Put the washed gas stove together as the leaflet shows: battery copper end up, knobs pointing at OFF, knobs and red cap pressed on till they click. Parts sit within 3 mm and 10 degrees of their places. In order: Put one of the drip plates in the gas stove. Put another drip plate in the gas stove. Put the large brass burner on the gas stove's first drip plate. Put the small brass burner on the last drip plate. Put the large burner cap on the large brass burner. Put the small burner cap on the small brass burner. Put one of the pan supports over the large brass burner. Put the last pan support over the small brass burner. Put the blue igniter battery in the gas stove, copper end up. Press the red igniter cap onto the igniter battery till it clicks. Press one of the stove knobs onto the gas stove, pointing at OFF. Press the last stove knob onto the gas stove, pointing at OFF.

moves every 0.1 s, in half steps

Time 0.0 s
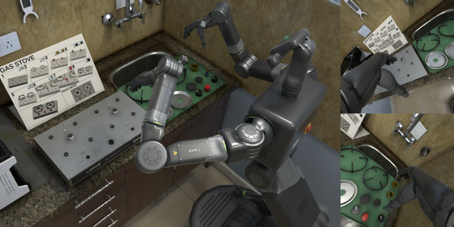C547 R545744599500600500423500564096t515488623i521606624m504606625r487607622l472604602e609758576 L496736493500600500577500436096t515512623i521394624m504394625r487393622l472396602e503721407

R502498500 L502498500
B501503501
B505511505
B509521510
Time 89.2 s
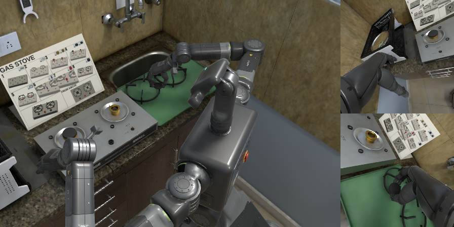C547 R503778555500600500402500518033t515519624i524566625m506568625r490542556l478541551e605724555 L435735398500600500590500457096t515512623i521394624m504394625r487393622l472396602e471722318

R414478429e406482527
R414478427500500502500e399476522
R414476429
R416478428
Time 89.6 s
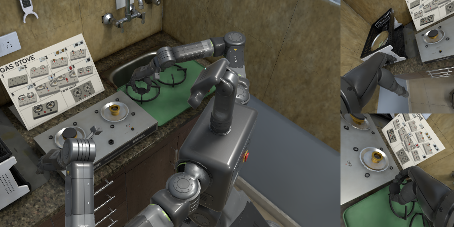C547 R482773538500600500402500518033t515519624i524566625m506568625r490542556l478541551e584720560 L435735398500600500590500457096t515512623i521394624m504394625r487393622l472396602e471722318

R414478427
R414480427e387476491
R420486432
R429492437
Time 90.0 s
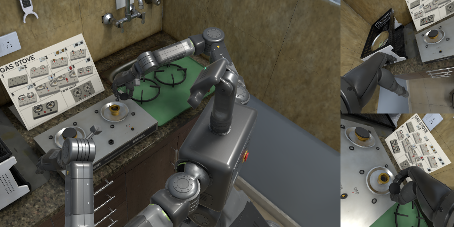C547 R464770523500600500402500518033t515519624i524566625m506568625r490542556l478541551e560715559 L435735398500600500590500457096t515512623i521394624m504394625r487393622l472396602e471722318

R444506450
R459514463
R474520478
R489520491
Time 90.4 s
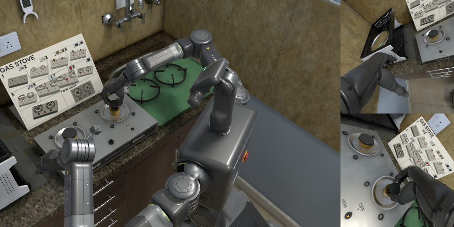C547 R456774516500600500402500518033t515519624i524566625m506568625r490542556l478541551e547716555 L435736398500600500590500457096t515512623i521394624m504394625r487393622l472396602e471722318

R500514500
R502508500
Rt502518496r500501499
R502500500
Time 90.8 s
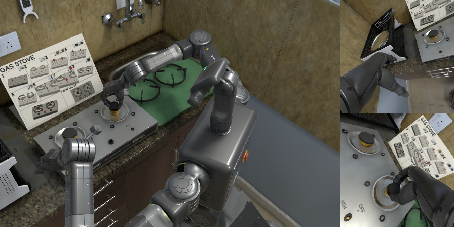C547 R456775516500600500402500518033t515519624i524566625m506568625r490542556l478541551e546718555 L435735398500600500590500457096t515512623i521394624m504394625r487393622l472396602e471722318

hold
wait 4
R506496502
hold
hold
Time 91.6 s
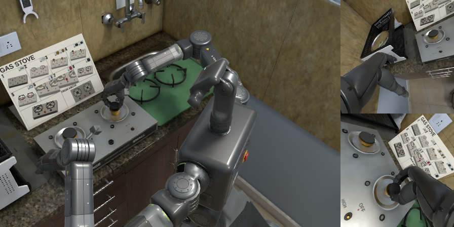C547 R456775516500600500402500518033t515519624i524566625m506568625r490543556l478541551e547718555 L435735398500600500590500457096t515512623i521394624m504394625r487393622l472396602e471722318

hold
R502500502
R502504502
R502506502500500498500
R500508500
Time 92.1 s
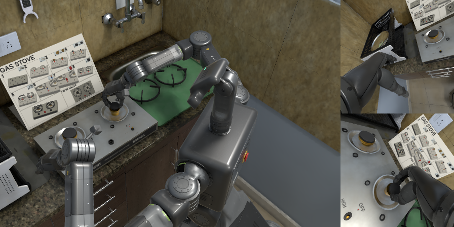C547 R456776516500600500402500518033t515519624i524566625m506568625r490543556l478541551e547718555 L435735398500600500590500457096t515512623i521394624m504394625r487393622l472396602e471722318

R500508500
R502508500
R502508500e502498502
R504510500e502498502
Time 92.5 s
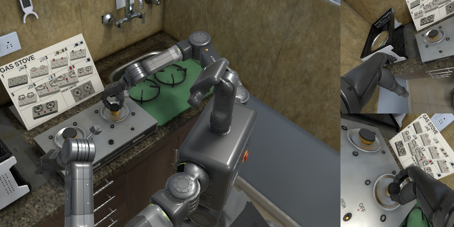C547 R456779516501600500402501518033t515519624i524566625m506568625r490543556l478541551e546719555 L435735398500600500590500457096t515512623i521394624m504394625r487393622l472396602e471722318

R502508500
R502498500500500500500
hold
hold
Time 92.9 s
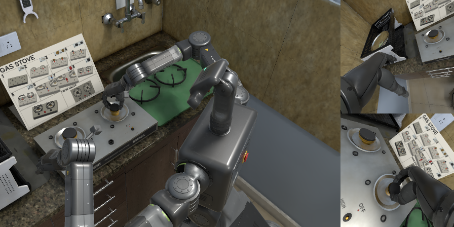C547 R456779516500600500402500518033t516519624i524566625m506568625r490543556l478541551e546718555 L435735398500600500590500457096t515512623i521394624m504394625r487393622l472396602e471722318

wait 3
R502498500t502515497i499493498
Rt501506499i499497499m500497499
R502496500t500499500i500501500m500501500
R502494500i500501500
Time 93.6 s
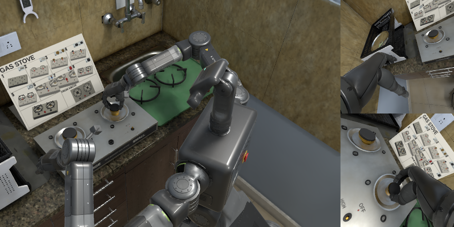C547 R456779516500600500402500518035t516517624i524567625m506568625r490543556l478541551e546718555 L435735398500600500590500457096t515512623i521394624m504394625r487393622l472396602e471722318

R502492502t499499500i500502500m500502500
R504488502t500498500i500502500m500502500
R509474509t500496500i500505500m500505500r500500501
R518458521500498500500t500497500i500509500m500508500r500497503l500499504
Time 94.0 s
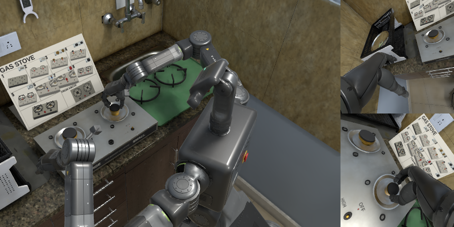C547 R457777516500600500402500518039t516516624i524569625m507570625r490543556l478541551e547717555 L435735398500600500590500457096t515512623i521394624m504394625r487393622l472396602e471722318

R538462547500496500500t499500500r500498506l500499503
R560480572500494500500r500499504l500498506
R569496585500492500500r500500506 L504498502
R571504587500492500500t500501500l501499504e597506514
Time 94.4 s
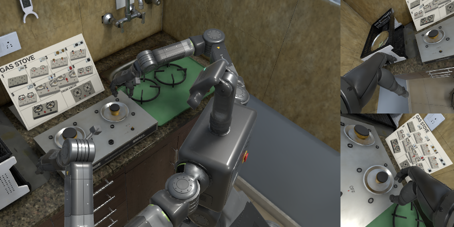C547 R467771530500600500401500514048t515515624i524577625m507578625r490540562l478539557e563718559 L435735398500600500590500457096t515512623i521394624m504394625r487393622l472396602e471722318

R571512587500492500500r500500504
R569514587500492500500
R569518585500494500500l500500501
R569516585500494500500
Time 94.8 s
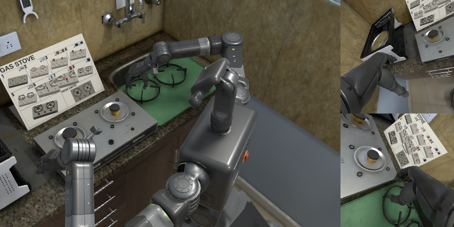C547 R480774546500600500400500509047t515515624i524578625m507578625r490540566l479539559e583720560 L435735398500600500590500457096t515512623i521394624m504394625r487393622l472396602e471722318

R569520585500492500500
R565522581500492500500
R556528572500494500500
R545534559500494498500
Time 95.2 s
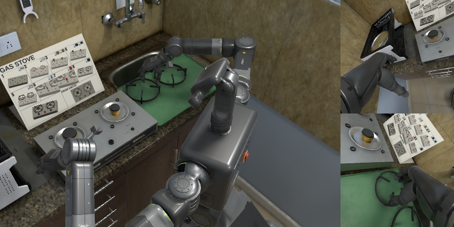C547 R496779565499600500400499503047t515515624i524578625m507578625r490540566l478539560e597723558 L435735398500600500590500457096t515512623i521394624m504394625r487393622l472396602e471722318

R529536538
R516532521500498500500
R507520508
hold
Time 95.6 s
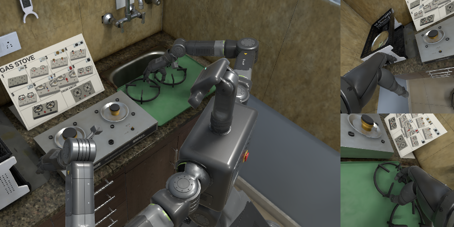C547 R500786570500600499400500501047t515515624i524578625m507578625r490540566l478539560e599724557 L435735398500600500590500457096t515512623i521394624m504394625r487393622l472396602e471722318

hold
hold
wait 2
R496498496
hold
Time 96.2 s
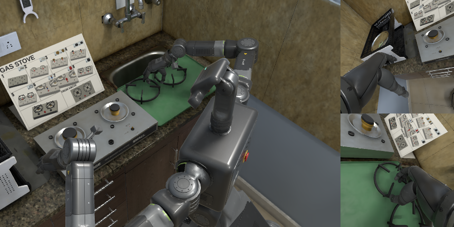C547 R500786570500600500400500501047t515515624i524578625m507578625r490540566l478539560e599724557 L435735398500600500590500457096t515512623i521394624m504394625r487393622l472396602e471722318

hold
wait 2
Rt500497500i499504501m499496498
Rt500489501i497514502m498480488
Rt500479500i494522500m499468468
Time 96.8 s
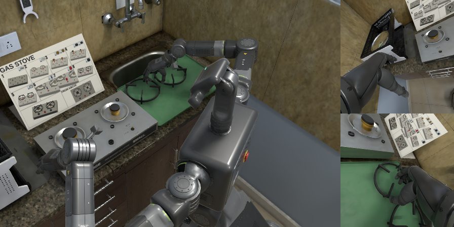C547 R500786570500600500400500501050t515512625i523583627m505571622r490540566l478539560e599724557 L435735398500600500590500457096t515512623i521394624m504394625r487393622l472396602e471722318

Rt500477499i494521498m500473459
Rt500483498i494514497m501486467
Rm501499483
Rm501499492
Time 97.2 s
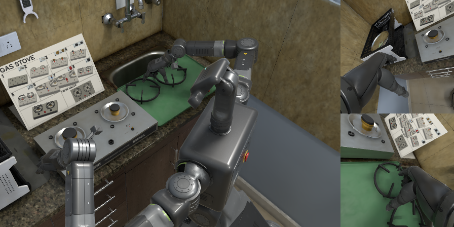C547 R500786570500600500400500501071t515488623i516604624m506544578r490540566l478539560e599724557 L435735398500600500590500457096t515512623i521394624m504394625r487393622l472396602e471722318

Rm500500495
Rt500502501i500497501m500499497
Rt500508501i500492501
Rt500513501i500488501
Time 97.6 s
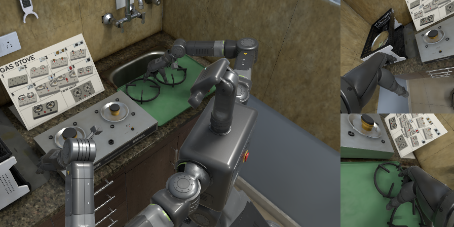C547 R500786570500600500400500501067t515490624i515600626m506544574r490540566l478539560e599724557 L435735398500600500590500457096t515512623i521394624m504394625r487393622l472396602e471722318

Rt500513501i500490500
hold
Ri500500499
Rt500502498i500498500
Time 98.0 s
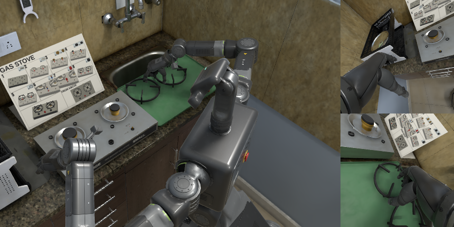C547 R500786570500600500400500501048t515504625i515590626m506544574r490540566l478539560e599724557 L435735398500600500590500457096t515512623i521394624m504394625r487393622l472396602e471722318

Rt500498500i500493500
Rt500499500i500498500
Rt500503500i500499500
Rt500511500i500494500m500500498r500500498l500500498
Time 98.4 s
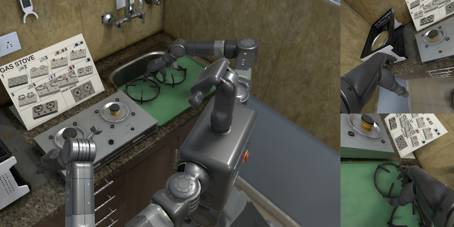C547 R500786570500600500400500501046t515504625i515587626m506544574r490540566l478539560e599724557 L435735398500600500590500457096t515512623i521394624m504394625r487393622l472396602e471722318

Rt500501500i500501500m501500500r500500501l501500500
Rm500500501r500500501
Rm500500501l500500501
hold
R500502500
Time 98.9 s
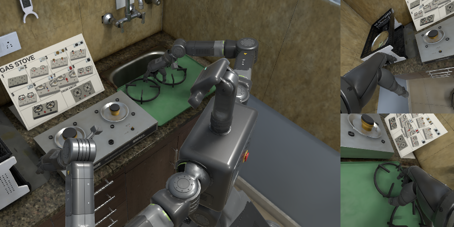C547 R500786570500600500400500501045t515505625i515588626m506544574r490540566l479539560e599724557 L435735398500600500590500457096t515512623i521394624m504394625r487393622l472396602e471722318

R500516500
R500532500
R502534500
R502528500
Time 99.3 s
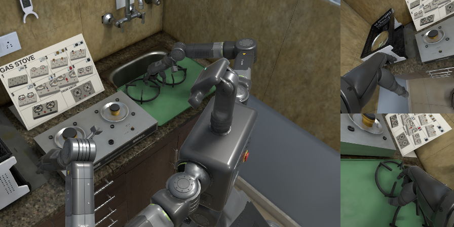C547 R500791570500600499400500501046t515505625i515588626m506544574r490540566l478539560e598725557 L435735398500600500590500457096t515512623i521394624m504394625r487393622l472396602e471722318

R500514500
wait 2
Ri500498500
Rt500502500i500496500
hold
Ri500496500
Rt500502500i500496500
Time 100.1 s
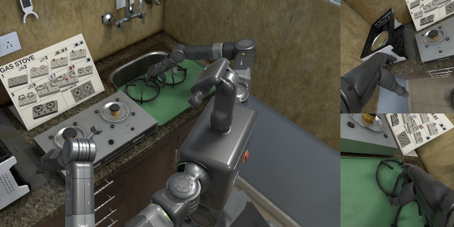C547 R500793570500600500400500501041t515507625i515582626m506544574r490540566l478539560e597725557 L435735398500600500590500457096t515512623i521394624m504394625r487393622l472396602e471722318

Rt500502500i500495500
Ri500495500
Rt500502500i500495500
Rt500502500i499500500
Rt500503500i500501500
hold
Rt500503500
Rt500503500
Rt500504500
Rt500504500
Rt500500499
Rt501511498i501488498m500500498r500500498l501500499
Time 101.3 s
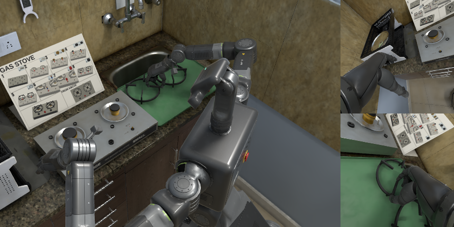C547 R500793570500600500400500501033t515514624i515579625m506544574r490540566l479539560e597725557 L435735398500600500590500457096t515512623i521394624m504394625r487393622l472396602e471722318

Rt501523495i502476495m500500497r500500497l501500497
Rt502532493i503469492m500500497
R500496500m500500497r500500497l501500497
R500494500t502533492i503468492m500500497r500500497l501501497
R500488500m500500497
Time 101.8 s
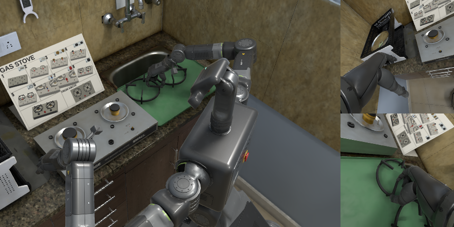C547 R500793570500600500400500501030t514515624i514578625m506544569r490540561l479540555e597725557 L435735398500600500590500457096t515512623i521394624m504394625r487393622l472396602e471722318

R500480498m500500497r500500497l500500498
R500466498i505468491m500500497l500500498
R498450498m500500497r500501497l500500498
R496428494
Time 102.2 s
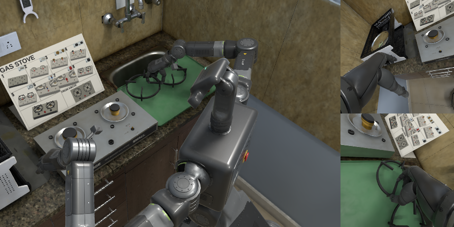C547 R500786570500600500400500501030t514516624i514578625m506544566r491541558l479540553e599724557 L435735399500600500590500457096t515512623i521394624m504394625r487393622l472396602e471722318

R491416487m500500497r499501498l500501499
R482414473
R471422460
R457436441500498502500m500501499r500501499l500501499e469482508 Le498500500
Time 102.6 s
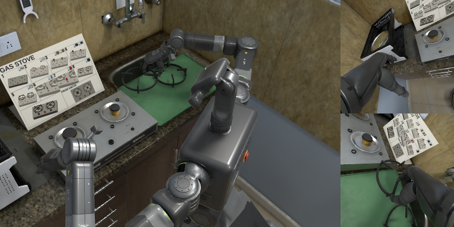C547 R495769564500600500400500501030t514516624i514578625m506544563r490541557l479541552e597723558 L435735398500600500590500457096t515512623i521394624m504394625r487393622l472396602e471722318

R448452428
R441464416
R439476411500500502500
R437484409
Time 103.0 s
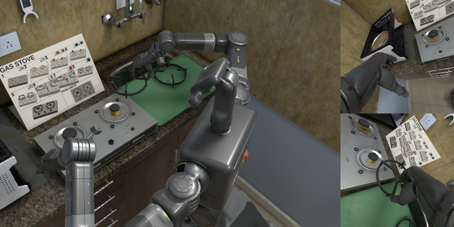C547 R483763546500600500400500501031t514516624i514578625m506545563r490542556l478541551e586719560 L435735398500600500590500457096t515512623i521394624m504394625r487393622l472396602e471722318

R434486407e420478504
R435486409500500504500e416474499
R435484409e413476493
R436486407e409480489
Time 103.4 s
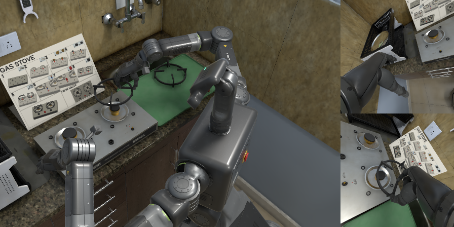C547 R468761527499600500400499500031t514516624i514578625m506545563r490542556l478541551e568714560 L435736398500600500590500457096t515512623i521394624m504394625r487393622l472396602e471722318

R437486409e404480481
R437486409e406482475
R437486409e405482467
R439486411500500504500e409482461
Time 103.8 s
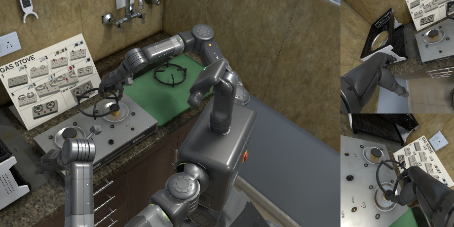C547 R454759508499600500400499501031t514516624i514578625m506545563r490542556l478541551e547710554 L435736398500600500590500457096t515512623i521394624m504394625r487393622l472396602e471722318

R439486411e410482453
R439490411e410488447
R439494411e415492442
R443500416498500504500e423494442
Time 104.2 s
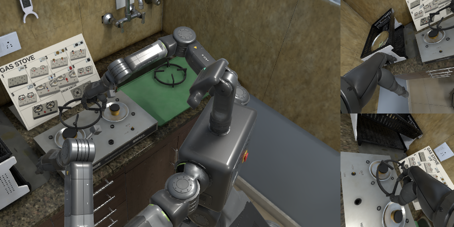C547 R440758488498600500400498500031t514516624i514578625m506545563r490542556l478541551e528707543 L435736398500600500590500457096t515512623i521394624m504394625r487393622l472396602e471722318

R450512426
R461524443
R473534458500500504500
R484538475
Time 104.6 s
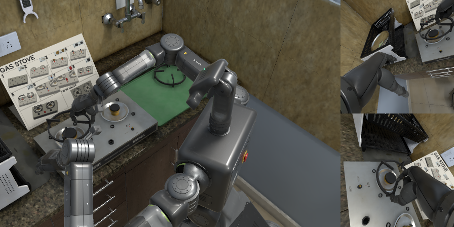C547 R432763478497600500400497501031t515516624i514578625m506545563r490542556l478541551e516709533 L435736398500600500590500457096t515512623i521394624m504394625r487393622l472396602e471722318

R493538487
R498530496
R502522500
R502510500
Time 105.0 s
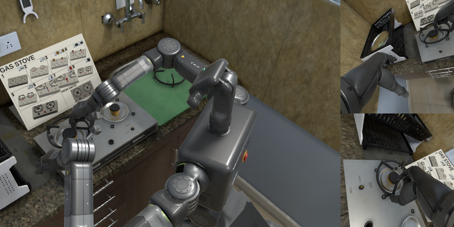C547 R431771476497600500400497500031t514516624i514578625m506545563r490542556l478541551e514714531 L435736398500600500590500457096t515512623i521394624m504394625r487393622l472396602e471722318

R504504500
R502500502
R502500502
R502498502
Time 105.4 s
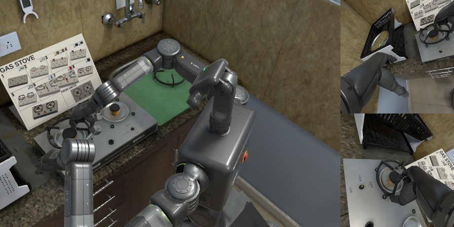C547 R431772476497600500400497501031t514516624i514578625m506545563r490542556l478541551e514715531 L435736398500600500590500457096t515512623i521394624m504394625r487393622l472396602e471722318

hold
hold
hold
R504496502
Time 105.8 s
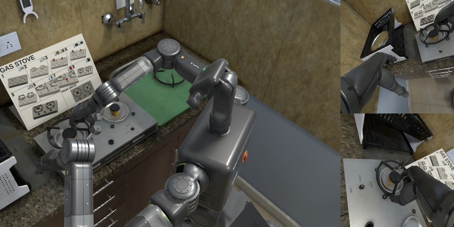C547 R431772476497600500400497500031t514516624i514578625m506545563r490542556l478541551e514715531 L435736398500600500590500457096t515512623i521394624m504394625r487393622l472396602e471722318

R506496504
hold
R504494502t502532492r500501499
hold
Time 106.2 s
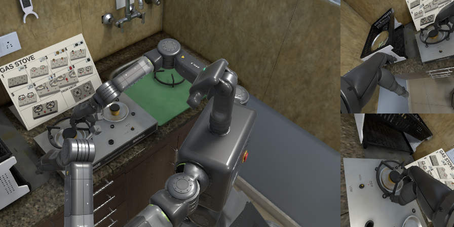C547 R431772476497600500400497501031t514516624i514578625m506545563r490542556l478541551e514715532 L435736398500600500590500457096t515512623i521394624m504394625r487393622l472396602e471722318

hold
hold
hold
R502498502
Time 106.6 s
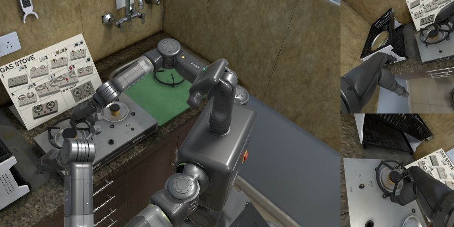C547 R431772476497600500400497500031t514516624i514578625m506545563r490543556l478541551e514715532 L435736398500600500590500457096t515512623i521394624m504394625r487393622l472396602e471722318

R502500500498500502500
R502502500
R504504500e500500500
R504506500e500500500
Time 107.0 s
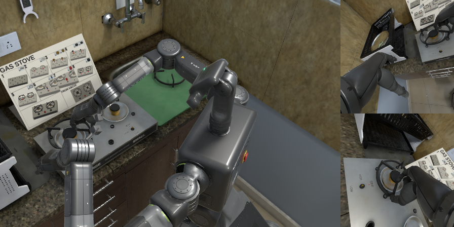C547 R431773476496600499400496501031t514516624i514578625m506545563r490543556l478541551e514715532 L435736398500600500590500457096t515512623i521394624m504394625r487393622l472396602e471722318

R502504500e498502498
R502504500e498504498
R502506502e500504500
R502506502
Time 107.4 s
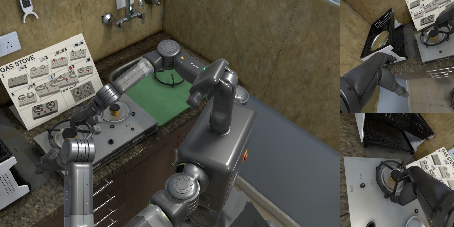C547 R431775476496600499400496500031t514516624i514578625m506545563r490543556l478541551e514716532 L435736398500600500590500457096t515512623i521394624m504394625r487393622l472396602e471722318

R502504502
R504504500
hold
R502500502
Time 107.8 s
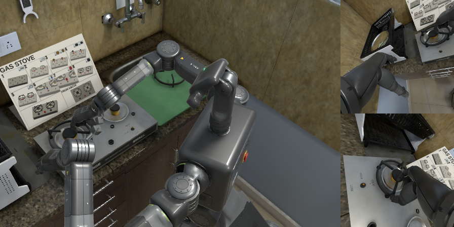C547 R431777476496600499400496501031t514516624i514578625m506545563r490543556l478541551e514717532 L435736398500600500590500457096t515512623i521394624m504394625r487393622l472396602e471722318

R502498502
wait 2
R502498502498500500500t501518497i503481497
R502496502t500502500i500498500
Rt500499500i500501500
